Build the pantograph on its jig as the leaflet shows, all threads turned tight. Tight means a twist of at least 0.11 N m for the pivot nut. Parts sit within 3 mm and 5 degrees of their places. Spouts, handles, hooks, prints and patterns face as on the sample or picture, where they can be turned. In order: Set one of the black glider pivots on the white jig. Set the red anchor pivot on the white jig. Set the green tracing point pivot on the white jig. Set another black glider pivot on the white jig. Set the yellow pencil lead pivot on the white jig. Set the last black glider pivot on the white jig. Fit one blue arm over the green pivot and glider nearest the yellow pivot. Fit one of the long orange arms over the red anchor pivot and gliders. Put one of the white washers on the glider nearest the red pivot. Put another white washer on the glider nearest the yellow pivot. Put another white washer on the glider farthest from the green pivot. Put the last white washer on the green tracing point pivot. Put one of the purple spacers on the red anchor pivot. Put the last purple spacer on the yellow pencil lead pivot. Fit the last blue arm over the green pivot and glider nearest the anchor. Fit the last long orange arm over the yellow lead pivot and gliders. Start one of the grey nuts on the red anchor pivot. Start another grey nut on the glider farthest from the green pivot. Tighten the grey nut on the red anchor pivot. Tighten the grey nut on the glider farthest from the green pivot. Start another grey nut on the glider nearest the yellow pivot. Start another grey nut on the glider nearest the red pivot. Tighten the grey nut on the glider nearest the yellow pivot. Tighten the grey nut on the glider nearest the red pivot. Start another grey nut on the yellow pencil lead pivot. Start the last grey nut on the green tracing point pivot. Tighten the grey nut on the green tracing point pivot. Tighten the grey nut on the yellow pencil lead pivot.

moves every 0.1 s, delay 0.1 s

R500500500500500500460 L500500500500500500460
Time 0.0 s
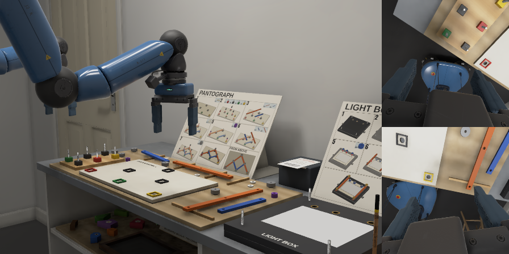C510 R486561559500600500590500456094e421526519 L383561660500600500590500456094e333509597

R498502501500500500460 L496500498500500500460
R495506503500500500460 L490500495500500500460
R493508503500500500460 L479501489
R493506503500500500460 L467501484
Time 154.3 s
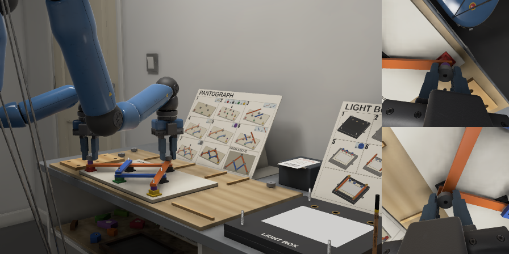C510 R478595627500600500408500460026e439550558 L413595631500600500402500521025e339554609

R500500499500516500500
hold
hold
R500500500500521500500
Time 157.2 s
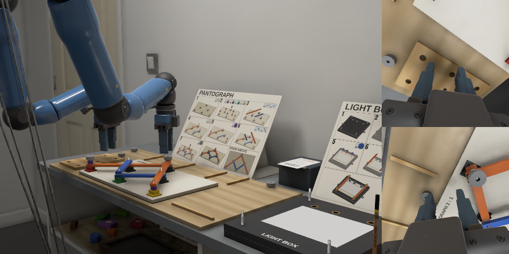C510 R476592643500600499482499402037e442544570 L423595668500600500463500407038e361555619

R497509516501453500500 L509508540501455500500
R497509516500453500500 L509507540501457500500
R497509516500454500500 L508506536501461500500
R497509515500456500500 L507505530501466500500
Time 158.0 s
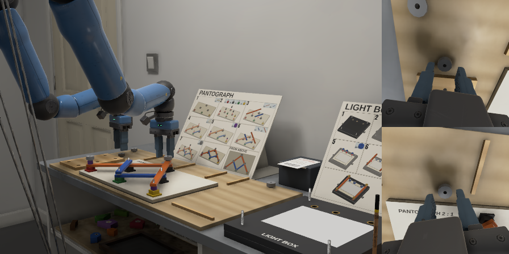C510 R474600655500600499584500446037e444538580 L430600695500600500559500419038e376550636

hold
R500499499500500500500
hold
R500502500 L500502500
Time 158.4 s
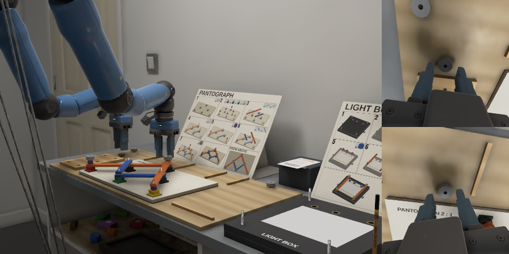C510 R474599655500600500586500448037e444538581 L430600695500600500560500420038e376550637

R501505500 L501506500
R501509500 L501510500
R500513500 L500513500
R500513500 L500512500
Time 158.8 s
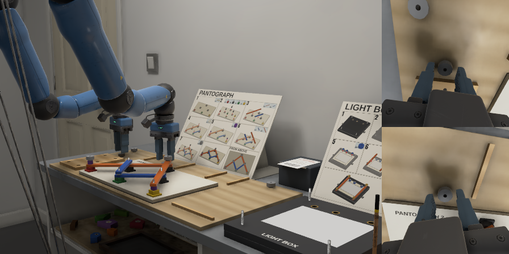C510 R474603655500600500586500448037e444538581 L430603695500600500560500420038e376550636

R500509500 L500509499
R500505500 L500505500
R500503500 L499503500
hold
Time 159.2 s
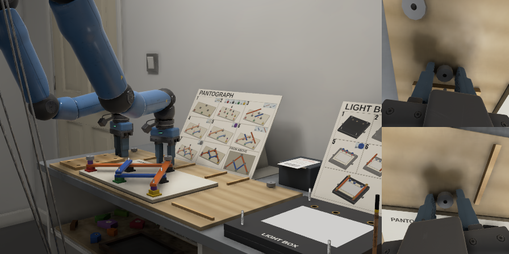C510 R474606655500600500586500448037e444538581 L430607695500600500560500420038e376550636

L500500499
R499500499500500500463 L500500499500500500463
L500500500
R500500500
L500499500
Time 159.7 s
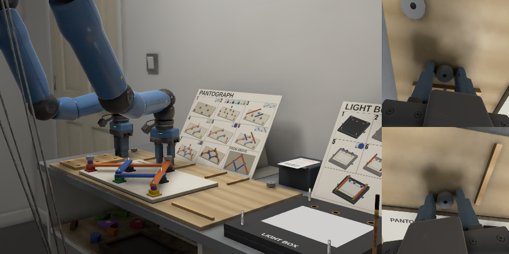C510 R474607655500600500586500448037e444538581 L430607695500600500560500420038e375550636

hold
hold
hold
hold
R500492499
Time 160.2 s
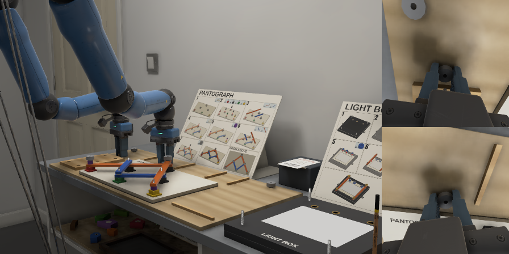C510 R474607655500600500586500448025e444538581 L430607695500600500560500420025e376550636

R500482499
R500469499500498500500
R500461497500495500500
R500466487500483500500
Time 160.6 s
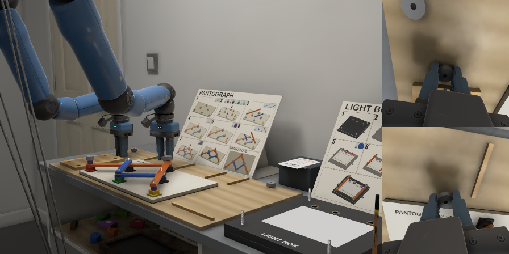C510 R474599654500600500586500449025e444538580 L430607695500600500560500420025e376550636

R501478476499469500500 L500499499
R501489469499459500500 L501494497500497500500
R501496465500455500500 L502488492500491500500
R501500464500454500500 L506486480500478500500
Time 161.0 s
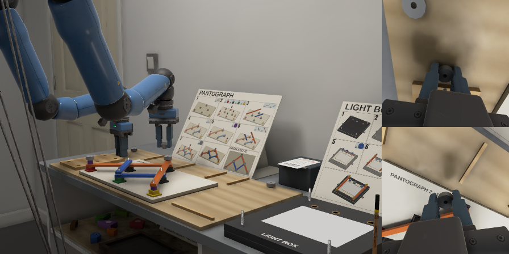C510 R474589648500600500598500480025e442543573 L430607694500600500560500420025e375550636

R501501464499453500500 L509487467500466500500
R502500465499452500500 L510489460500458500500
R502500464500453500500 L511490458500455499500
R501500465500453500500 L512491457500453499500
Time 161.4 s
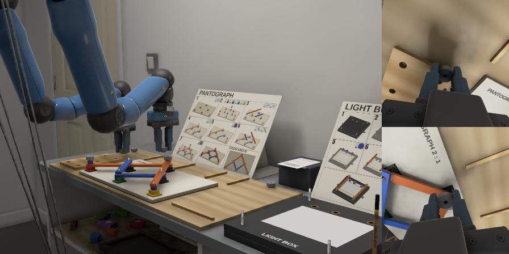C510 R474588630500600500583500556025e439549561 L433600682500600501590501457025e373552630

R501500465499453500500 L512491457499453500500
R501500465499453499500 L512491457499453500500
R502501465500453500500 L512491457499453500500
R502501465500453500500 L512491457500453499500
